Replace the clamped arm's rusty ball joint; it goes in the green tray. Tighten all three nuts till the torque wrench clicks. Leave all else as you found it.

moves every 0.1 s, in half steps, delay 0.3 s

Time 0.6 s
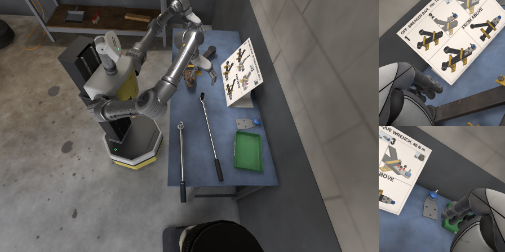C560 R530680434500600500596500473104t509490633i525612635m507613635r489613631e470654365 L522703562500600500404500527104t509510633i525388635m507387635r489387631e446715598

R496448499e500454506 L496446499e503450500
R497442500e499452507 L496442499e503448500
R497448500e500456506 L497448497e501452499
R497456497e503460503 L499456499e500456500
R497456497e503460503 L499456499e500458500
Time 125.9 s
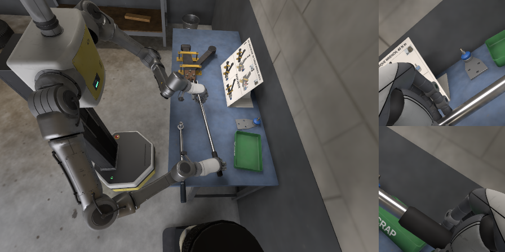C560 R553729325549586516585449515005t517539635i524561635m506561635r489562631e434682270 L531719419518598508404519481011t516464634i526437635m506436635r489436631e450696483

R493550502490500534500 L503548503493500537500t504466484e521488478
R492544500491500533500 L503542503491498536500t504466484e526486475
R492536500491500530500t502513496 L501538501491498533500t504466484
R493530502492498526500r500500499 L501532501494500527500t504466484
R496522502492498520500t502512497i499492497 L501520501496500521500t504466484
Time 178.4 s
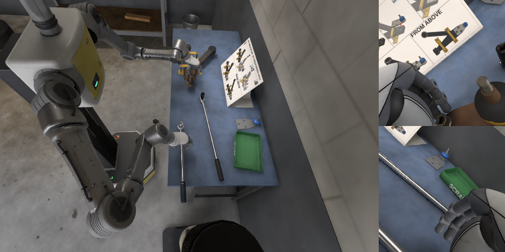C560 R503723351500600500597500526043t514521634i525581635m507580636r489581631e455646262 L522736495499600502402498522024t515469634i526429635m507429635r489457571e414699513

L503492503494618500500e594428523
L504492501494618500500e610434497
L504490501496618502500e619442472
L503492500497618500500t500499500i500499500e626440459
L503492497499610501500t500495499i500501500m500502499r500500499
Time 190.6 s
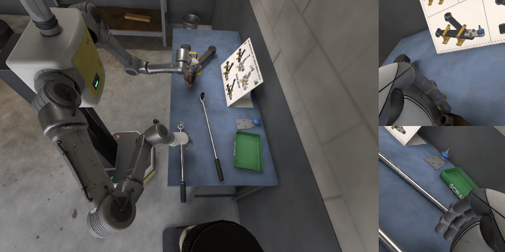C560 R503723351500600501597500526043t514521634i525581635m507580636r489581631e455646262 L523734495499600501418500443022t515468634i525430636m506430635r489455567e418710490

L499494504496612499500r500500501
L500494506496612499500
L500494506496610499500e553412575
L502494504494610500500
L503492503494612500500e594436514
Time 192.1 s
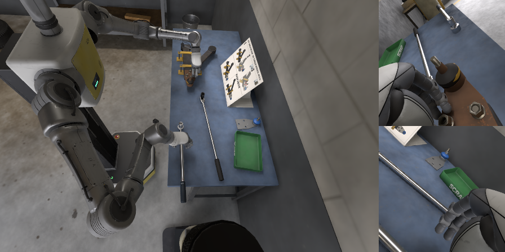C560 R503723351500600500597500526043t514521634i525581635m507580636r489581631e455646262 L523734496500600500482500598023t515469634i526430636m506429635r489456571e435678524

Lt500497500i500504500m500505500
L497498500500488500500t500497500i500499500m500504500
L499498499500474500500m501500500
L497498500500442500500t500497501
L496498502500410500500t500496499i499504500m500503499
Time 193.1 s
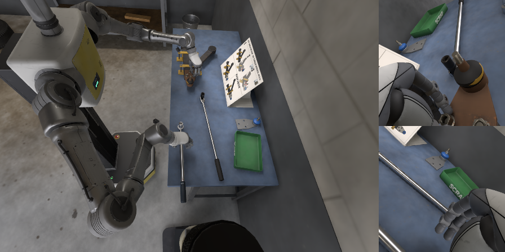C560 R503723351500600500597500526043t514521634i525581635m507580636r489581631e455646262 L523734496499600500423499564009t517462634i526435636m506438635r489456570e418688524

L498498496504388498500t501483494r500500497
L498498496503388500500t501483494r500500497
L500498494503386500500t501484495i498511497m499506498r500499497
L500500494504386501500t500485495i498510497m499505498r500499497
L501500496504388501500t500486495i498509497r500499497
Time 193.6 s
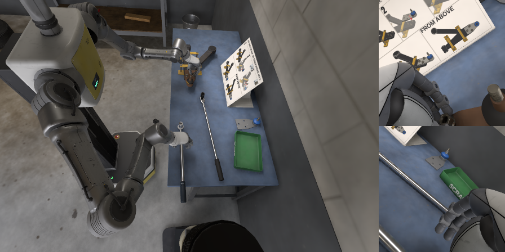C560 R503723351500600500597500526043t514521634i525581635m507580636r489581631e455646262 L523734496500600499404499472008t517462633i526436635m507439634r489456565e415708498

L500498497503388503500t500488496i498508497m500504499r500499498e588490401
L500498497503388503500t500489496m501502499
L501498499503388503500t500489497i499507498r500498499
L501498499503388503500t500489497
L503496500501386501500t500487496e609432422
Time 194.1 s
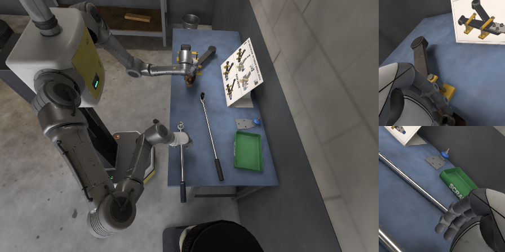C560 R503723351500600500597500526043t514521634i525581635m507580636r489581631e455647262 L523734495501600499471499404009t516463634i525436636m506440635r489455561e433709470

L503496500501394501500t500487496e609418413
L501498496500432503500t500488496i499505498
Lt500489497e536468473
L499500501501496501500t499491497i499507497
L499498501t499490497i499508497m499505498
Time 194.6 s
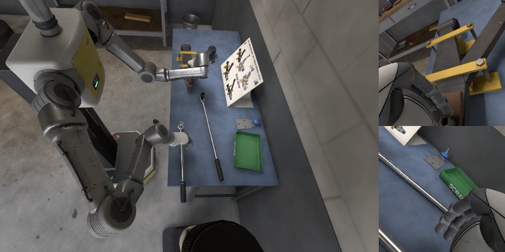C560 R503723351500600500597500526043t514521634i525581635m507580636r489581631e455646262 L523734495501600499561499421009t516463634i526436636m507439635r489453560e456695451

Lt500488496
L500496500t500487496
Lt500487496i498508498
L499494501t500487496
L499494501t499487496i498509497
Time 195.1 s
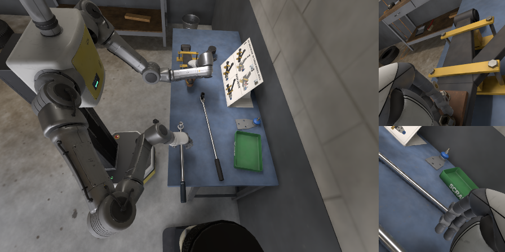C560 R503723351500600501597500526043t514521634i525581635m507580636r489581631e455646262 L523734495500600500565500424009t516463634i526436635m506439635r489453560e457694450

L499492501t499488496
L497490500t499489497e508490494
L497482500t499490497i498508497m500503499e511488486
L500474500500502500500t499489497e512486484
L506466500500510500500t499489496e513490493
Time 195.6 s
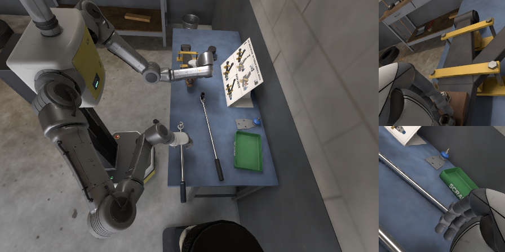C560 R503723351500600500597500526043t514521634i525581635m507580636r489581631e455646262 L523733495500600500565500424009t516462634i526436636m506439635r489453560e457693450

L514464502500520500500t499489497i499507498e507492504
L527476506500536500500t499489497e499502524
L538490509500550500500t499489497e491512541
L545502507500560500500t499490497e487516548
L548504507500564500500t498491497e487514543
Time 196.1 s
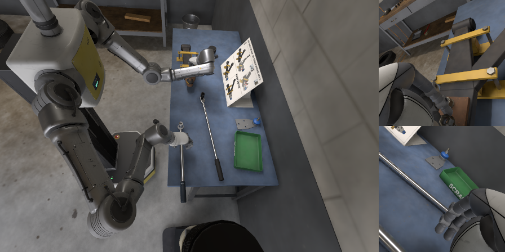C560 R503723351500600501597500526043t514521634i525581635m507580636r489581631e455646262 L526726495500600500557500418009t516463634i526436636m506439635r489453560e458692449

L550502506499566499500t498492497m500502499e487512540
L548508504499564499500t498493498e486510536
L537534505500558497500t498492498i499506498
L524566504500548497500t498490497i499507497
L510590504497534497500t498490497
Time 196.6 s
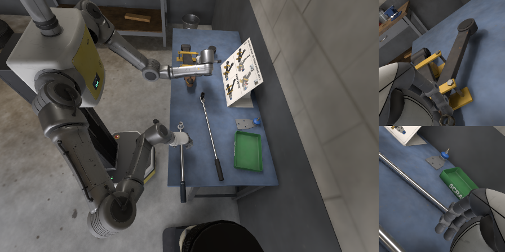C560 R503723351500600500597500526043t514521634i525581635m507580636r489581631e455646262 L538726496499600500507500400009t516463634i526436636m506439635r489453560e455696460

L503594503497524497500t498489497i498507498
L496588502500516497500t498489497m500503499
L496574499500512497500t498489497i498508498
L494554500500508497500t498490497
L496536502499506499500t498491497
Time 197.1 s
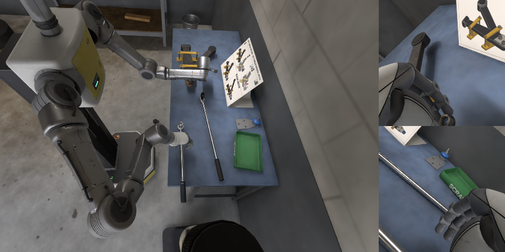C560 R503723351500600500597500526043t514521634i525581635m507580636r489581631e455646262 L544745496499600500474500403009t516463634i526436635m506439635r489453560e449701463

L497520503499504499500t498492498i499507498m500502500
Lt498493498i499506498
L497500500t498493498m500501500
Lt498494498i499505498r500501500
Lt499496499i499503499r500501501
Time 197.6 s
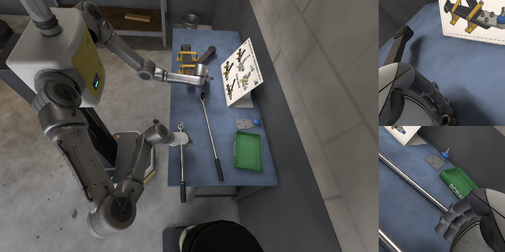C560 R503723351500600500597500526043t514521634i525581635m507580636r489581631e455646262 L543755496500600500468500405010t516464634i526437636m507439635r489453560e447702464

L499500501500498500500t500499500i500501500m500501500r500500501
Lt500501500i500500501m500499500r500499500
L497500500500500500500i500499500
L497502500500504500500t500501500m500499500
L499502501500502500500i500498500m500498500
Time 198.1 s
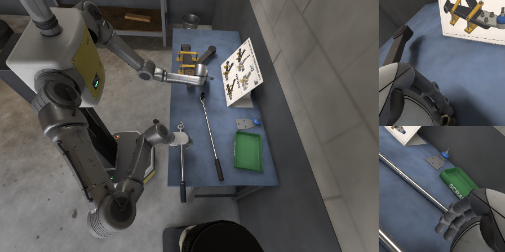C560 R503723351500600500597500526043t514521634i525581635m507580636r489581631e455646262 L543755496500600500469500405011t516465634i526436636m507439636r489454561e447702464

L497500503t500503500i500497500m500497500
L497490503t499506500i500492500m500492500r500502503
L496480502t499507500r500503506
L499464501t499504500i499496500r500503507
L497458500t500499500i499500500r500502507
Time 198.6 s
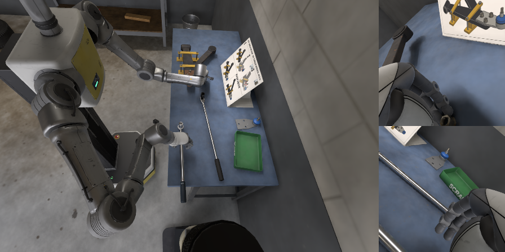C560 R503723351500600501597500526043t514521634i525581635m507580636r489581631e455646262 L543755496500600500468500405016t516467634i526434636m507436636r489453561e447702464

L499468501
L497486500i500501500r500500503
hold
Lr500500501
hold
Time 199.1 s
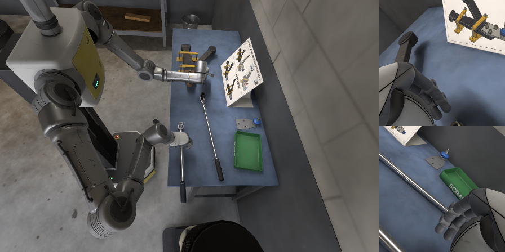C560 R503723351500600501597500526043t514521634i525581635m507580636r489581631e455646262 L543748496500600500468500405025t515470634i525429636m507430636r489457570e447702464

hold
L497498503
hold
hold
L496500502
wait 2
L497472503499512499500e494502524
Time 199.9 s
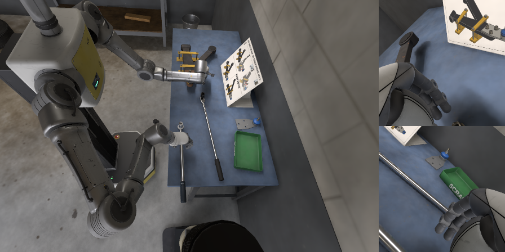C560 R503723351500600500597500526043t514521634i525581635m507580636r489581631e455646262 L543748496500600500468500405024t515470634i525429636m507430636r489457571e447702464

L497446503499526499500e484504549
L497422503500538500500e481502573
L496412502500550500500e481498573
L487412502499566501500e471502572
L476422499499582501500e460502575
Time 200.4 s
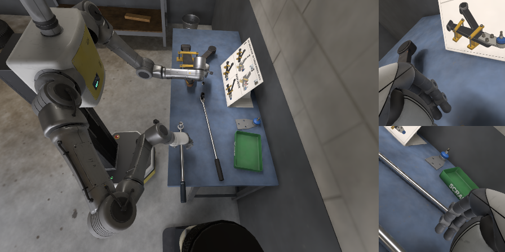C560 R503723351500600501597500526043t514521634i525581635m507580636r489581631e455646262 L543739496500600501454501411024t515470634i525429636m507430636r489457571e443703472

L462452500499594501500e440504587
L450478500497602500500
L443494502497606500500
L443496502497608500500
L445496500497608500500
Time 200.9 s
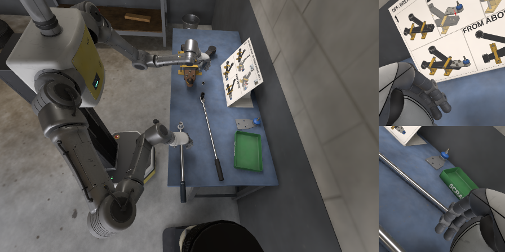C560 R503723351500600501597500526043t514521634i525581635m507580636r489581631e455646262 L536724496499600501407500464024t515470634i525429636m507430636r489457571e431704493

L446496499496606502500
L446494499496606502500
L443496499496606502500e501438569
L443494499496606502500e517444552
L448496497496606502500e535448536
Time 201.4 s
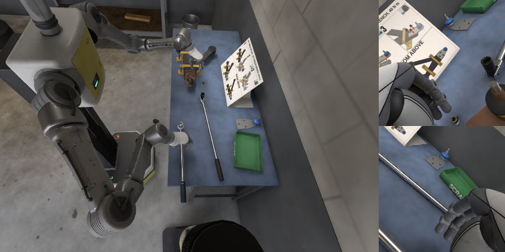C560 R503723351500600500597500526043t514521634i525581635m507580636r489581631e455646262 L523724496500600502416499554024t515470634i525429636m507430636r489457571e419693519

L460504498496606502500e554452518
L473514499496602502500
L486520500499592501500
L494522500499580501500
L499520499500562503500
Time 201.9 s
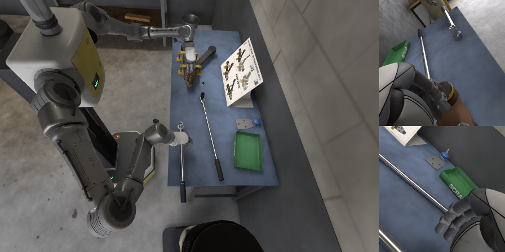C560 R503723351500600500597500526043t514521634i525581635m507580636r489581631e455646262 L512725495501600501492500600024t515470634i525429636m507430636r489457571e427681526

L499514499500546503500e550478484
L499506499500526500500e531484493
L497500500500510500500
hold
hold
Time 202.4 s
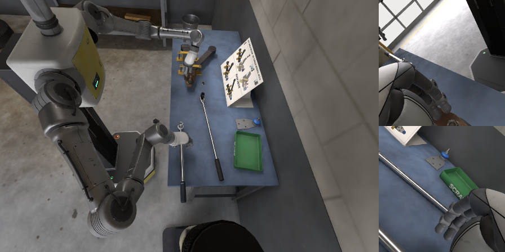C560 R503723351500600500597500526043t514521634i525581635m507580636r489581631e455646262 L511730495500600500541500591024t515470634i525429636m507430636r489457571e439675523

L499512499
L500524500
L500528500
L499520499
L496510499
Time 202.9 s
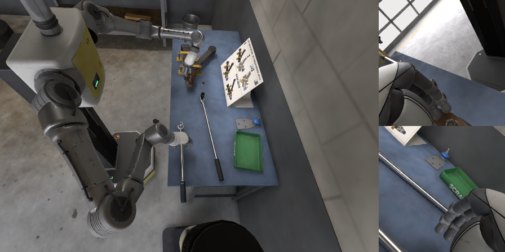C560 R503723351500600500597500526043t514521634i525581635m507580636r489581631e455646262 L511733495500600500542500591024t515470634i525429636m507430636r489457571e440676523

hold
hold
hold
L499500501500498500500t500497500i500503500m500503500
Lt501494500i500506500m500506500
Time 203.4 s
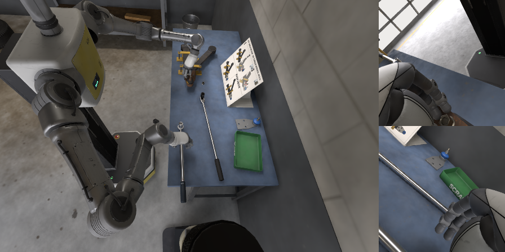C560 R503723351500600500597500526043t514521634i525581635m507580636r489581631e455646262 L511736495500600500542500591024t515470634i525429636m507430636r489457571e440677522

L497500500500496500500i500506500
L499500499500496500500t501494500i500506500m500505500
L497500500500488500500t500497499i500502499m500502499
L497500500500474500500t501491497i499505498m500504498r500500498
L497500500500440500500t501486495i499507497m500506496r500500497
L497500500500406500500t501485494i499508497m500507496r500500497
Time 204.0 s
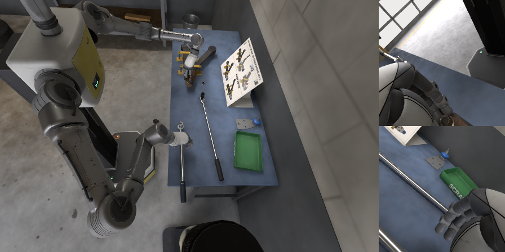C560 R503723351500600500597500526043t514521634i525581635m507580636r489581631e455646262 L511735495500600500539500592013t516464635i526435636m507435636r489457571e439677522

L496498502499386499500t501482494i498509497m499508497r500500497
L494498500500380497500t501482494m499508497r500500497
L496498499500380497500t502480492i498510496m499509496r500500497e396560482
L496498499500382497500t501481493r500500497
L497498497500382497500t501482493i498510496m500508496r500499497e428582427
